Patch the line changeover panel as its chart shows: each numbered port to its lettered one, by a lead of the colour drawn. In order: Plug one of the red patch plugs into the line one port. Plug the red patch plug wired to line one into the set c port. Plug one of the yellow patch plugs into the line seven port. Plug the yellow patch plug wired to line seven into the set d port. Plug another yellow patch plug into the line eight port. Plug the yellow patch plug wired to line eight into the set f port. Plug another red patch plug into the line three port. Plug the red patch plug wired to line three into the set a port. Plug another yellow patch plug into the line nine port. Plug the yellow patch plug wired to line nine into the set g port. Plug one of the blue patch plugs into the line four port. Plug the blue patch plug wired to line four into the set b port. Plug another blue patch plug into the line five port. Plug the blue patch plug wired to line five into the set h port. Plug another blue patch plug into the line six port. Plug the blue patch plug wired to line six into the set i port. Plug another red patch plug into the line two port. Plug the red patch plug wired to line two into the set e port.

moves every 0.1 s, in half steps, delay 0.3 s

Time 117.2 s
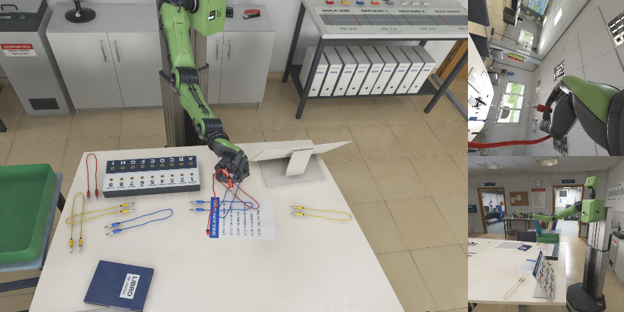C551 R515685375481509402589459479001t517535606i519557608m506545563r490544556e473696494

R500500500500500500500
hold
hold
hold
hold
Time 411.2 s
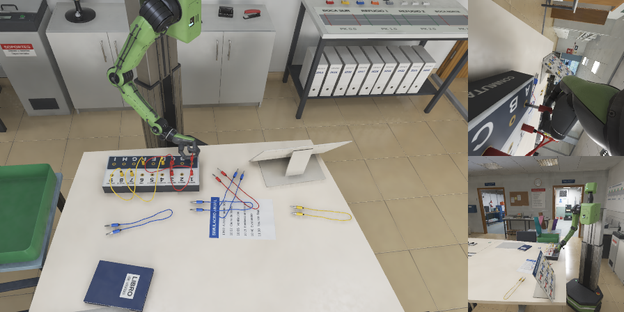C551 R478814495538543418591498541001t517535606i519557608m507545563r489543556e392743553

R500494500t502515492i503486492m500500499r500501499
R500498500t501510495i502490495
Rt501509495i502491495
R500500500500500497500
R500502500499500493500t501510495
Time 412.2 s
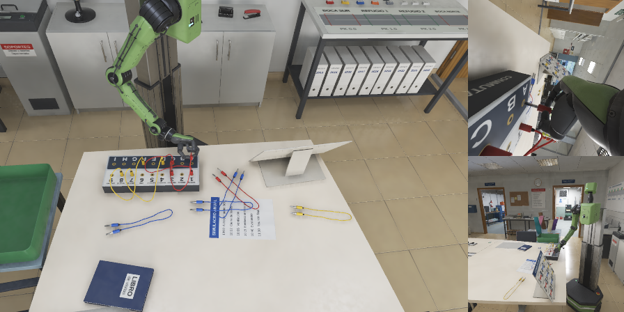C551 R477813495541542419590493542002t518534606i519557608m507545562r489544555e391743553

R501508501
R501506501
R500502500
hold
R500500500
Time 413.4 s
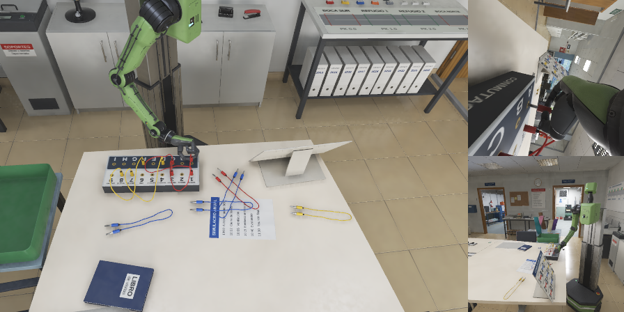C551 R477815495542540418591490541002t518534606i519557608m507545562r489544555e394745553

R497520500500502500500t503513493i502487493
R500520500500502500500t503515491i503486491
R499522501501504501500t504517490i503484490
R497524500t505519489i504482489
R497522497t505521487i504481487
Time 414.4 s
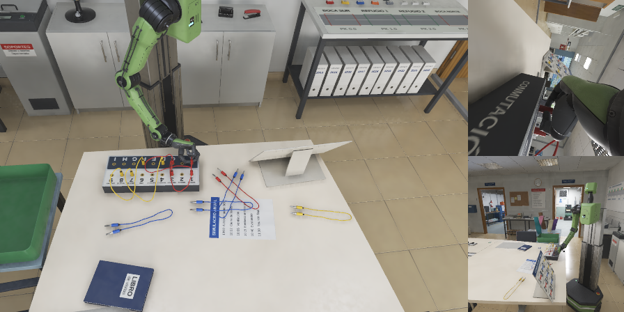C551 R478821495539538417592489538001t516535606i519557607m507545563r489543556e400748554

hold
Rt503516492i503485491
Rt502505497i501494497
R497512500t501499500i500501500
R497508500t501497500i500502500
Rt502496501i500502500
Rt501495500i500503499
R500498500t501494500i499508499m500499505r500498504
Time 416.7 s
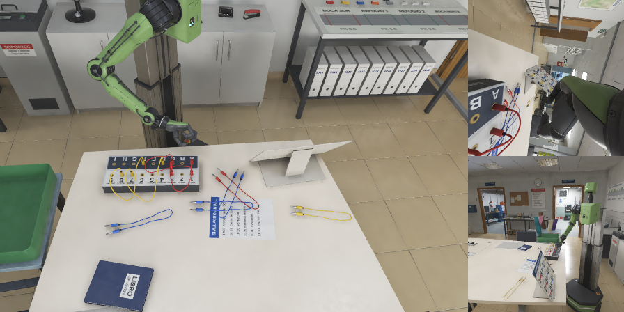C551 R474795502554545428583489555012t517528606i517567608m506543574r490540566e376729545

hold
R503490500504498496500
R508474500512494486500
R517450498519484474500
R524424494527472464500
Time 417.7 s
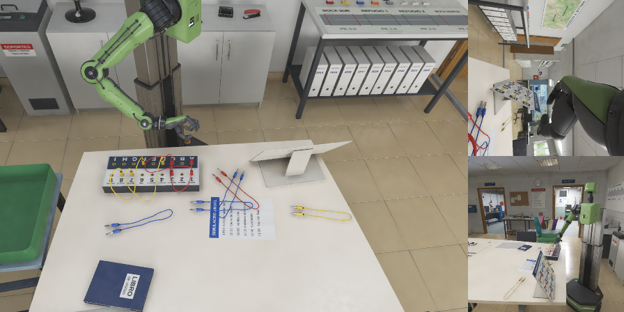C551 R481775502581538455559455567012t517528606i517567608m506543574r490540566e376722529

R509372475498438480500
R502376479493440487500
R496388481492446491500
R492408486492458494500
R492430491493470496500
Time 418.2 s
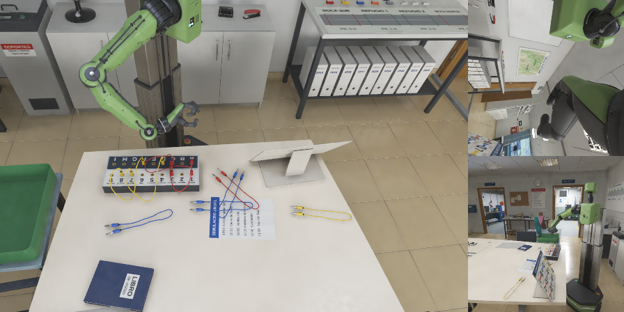C551 R486741497597520511502444583012t517528606i517567608m506543574r490540566e386705500

R493456496494482497500
hold
R500496500500498500500
hold
hold
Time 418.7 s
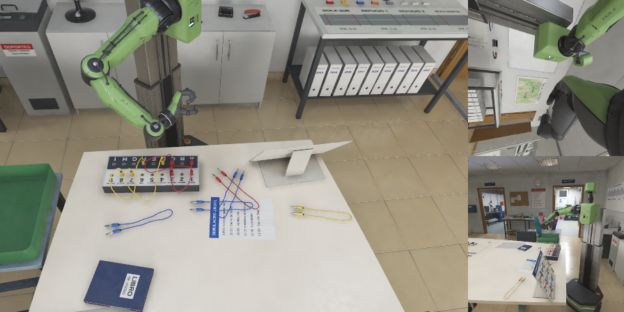C551 R484722496590519539475450583012t517528606i517567608m506543574r490540566e395689488

B500500501
B500500507
B500500515
B500500523
B500500530
R501498501 B500500537
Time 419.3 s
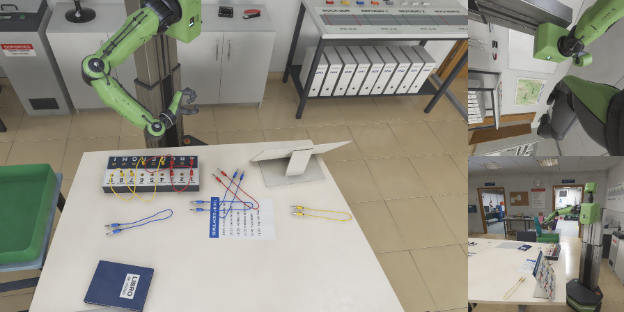C551 R485722496590519540474449582012t517528606i517567608m506543574r490540566e396688487

R501498501 B500500544
B500500550
R501500501 B500500556
B500500561
B500500566
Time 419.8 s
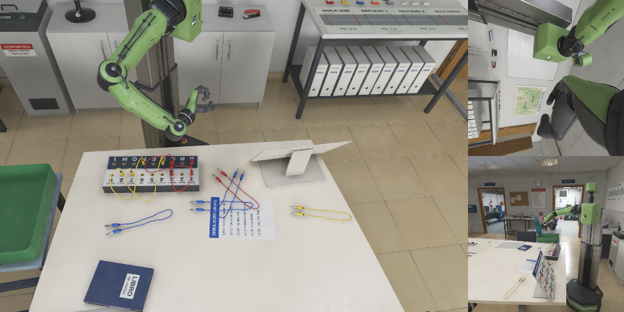C551 R499722503583519552463449578012t517528606i517567608m506543574r490540566e411688482

B500500571
B500500575
B500500577
B500500579
R500500503 B500500582
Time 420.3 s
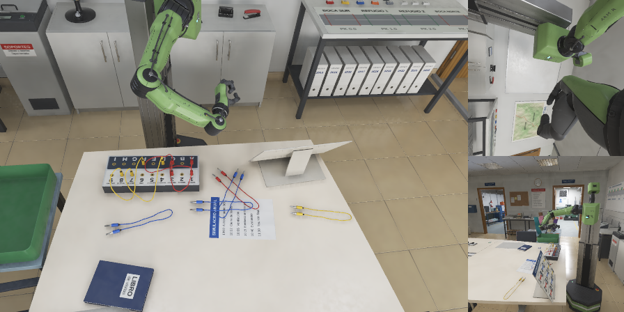C551 R523722520568519571445449566012t517528606i517567608m506543574r490540566e441688477

B500500583
B500500583
B500500583
B500500581
B500500579
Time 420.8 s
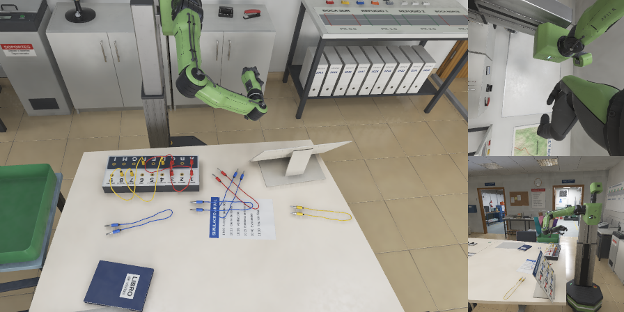C551 R545722548543519588427449546012t517528606i517567608m506543574r490540566e479688482

B500500577
B500500574
B500500570
B500500565
B500500560
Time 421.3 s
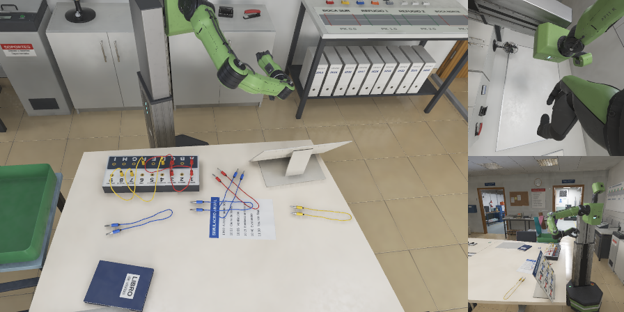C551 R558722581515519597417449522012t517528606i517567608m506543574r490540566e515688499

B500500554
B500500549
B500500542
B500500535
R501500499 B500500528
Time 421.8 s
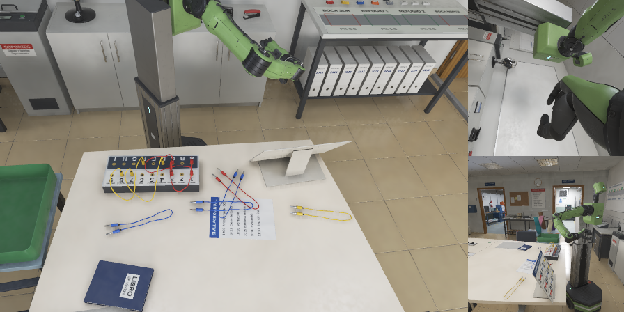C551 R560722607492519598414449503012t517528606i517567608m506543574r490540566e538688519

B500500520
B500500513
R499500499
B502500500
B504500495
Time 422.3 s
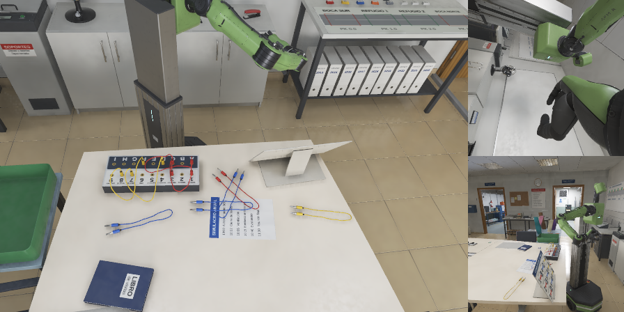C551 R559722620481519596414449493012t517528606i517567608m506543574r490540566e548688531

B508500491
B512500488
B515500485
B518500482
B522500479
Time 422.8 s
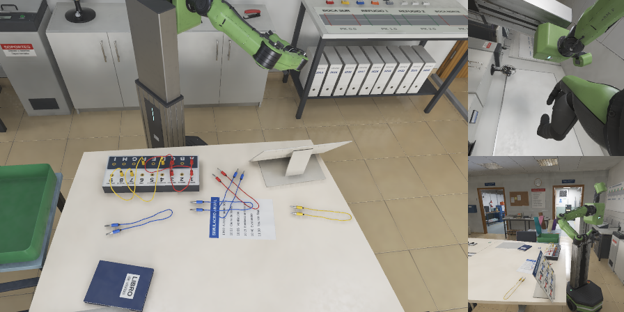C551 R561722620482519597414449494012t517528606i517567608m506543574r490540566e549688532

R500500500 B525499476
B528499472
B532499471
B535499468
B538499464
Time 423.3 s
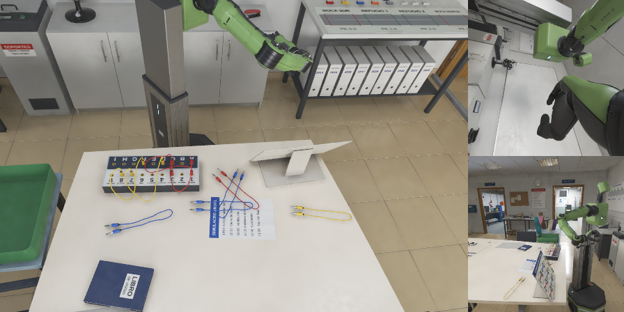C551 R570722619490519598414449501012t517528606i517567608m506543574r490540566e551688533

B541499461
B544498459
B546498456
R501500499 B549498454
B552498452
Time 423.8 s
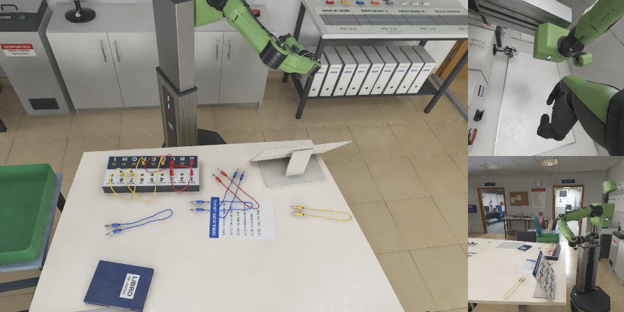C551 R586722617503519598415449512012t517528606i517567608m506543574r490540566e556688533

B555497449
B557497446
B559497445
B561497444
B563496441
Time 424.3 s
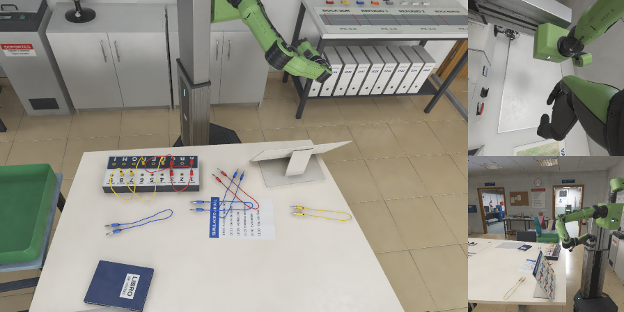C551 R607722609521519596419449528012t517528606i517567608m506543574r490540566e561688533

B564496439
B566496438
B568496437
R501502499 B570495435
B571495434
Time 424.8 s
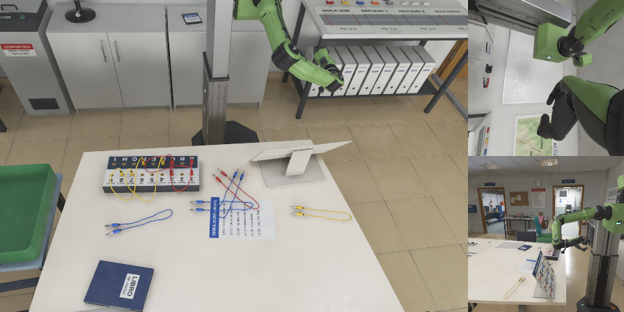C551 R629722595542519589427449546012t517528606i517567608m506543574r490540566e567688531

B572495434
B573495433
B574495432
B574495431
B575495430
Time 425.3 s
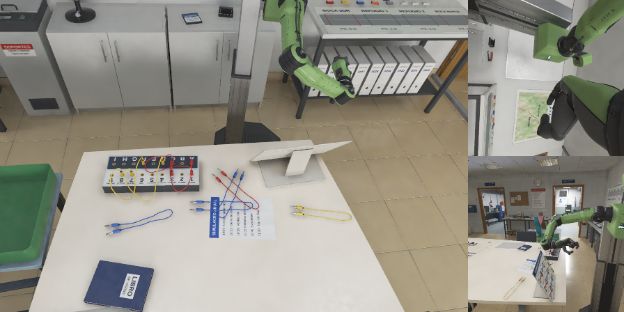C551 R651722574564519575441449563012t517528606i517567608m506543574r490540566e574688527

B575495430
B576494430
B576494429
B575495431
B575495432
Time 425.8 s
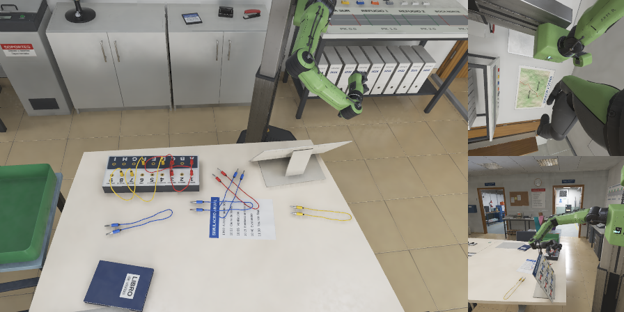C551 R666722546581519555460449577012t517528606i517567608m506543574r490540566e581688522

B574494431
B574494431
B573495434
B572495435
B571495435
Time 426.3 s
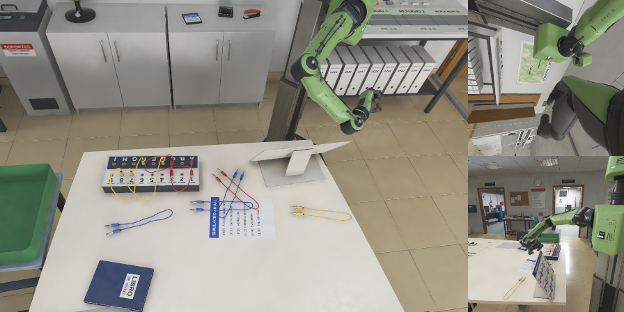C551 R674722514593519530483449584012t517528606i517567608m506543574r490540566e585688515

B570495437
B568495439
B566496441
B565496444
B563496444
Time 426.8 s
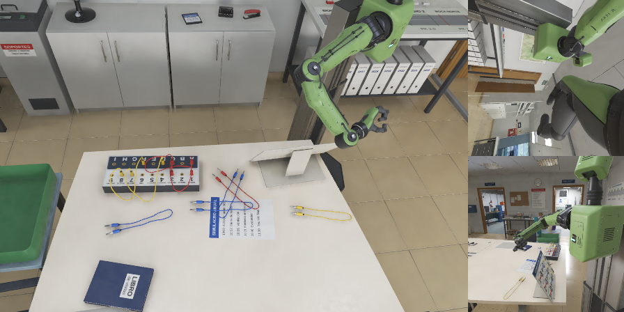C551 R673722483598519505505449586012t517528606i517567608m506543574r490540566e587688507

B561497446
B559497449
B557497450
B555497452
B552498455
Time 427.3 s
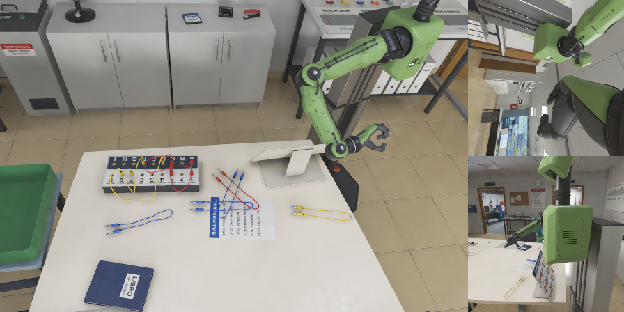C551 R665722457597519483525449583012t517528606i517567608m506543574r490540566e587688500

B550498457
B547498458
B544498461
B541499465
R501498501 B539499468
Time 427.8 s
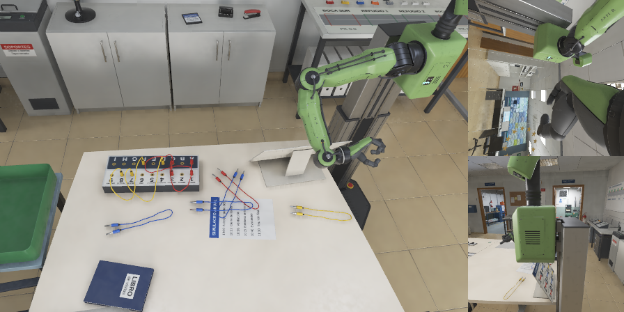C551 R654722437591519464540449576012t517528606i517567608m506543574r490540566e586688494

B536499469
B532499471
B529500475
B526500478
B523500480
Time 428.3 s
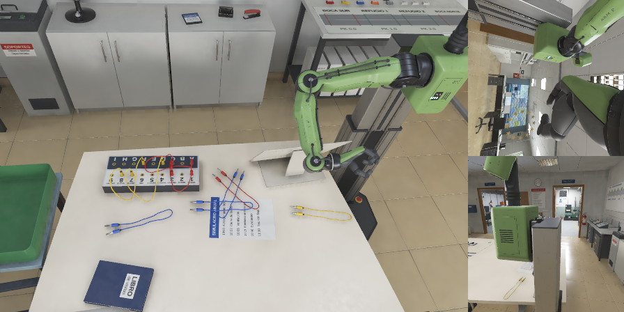C551 R644722423585519452551449570012t517528606i517567608m506543574r490540566e584688489

B519500482
B516500485
B513500488
B509500490
B505500493
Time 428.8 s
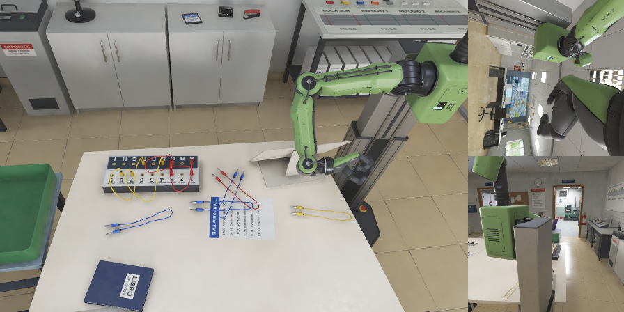C551 R638722416581519445556449565012t517528606i517567608m506543574r490540566e583688486

hold
B501500507
B500500524
R503500497 B500500542
R504500496 B500500552
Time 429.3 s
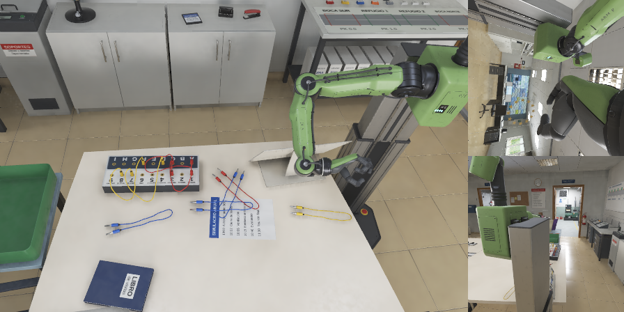C551 R636722414580519444557449564012t517528606i517567608m506543574r490540566e583688485

B500500552
B500500541
B500500523
hold
R497500503
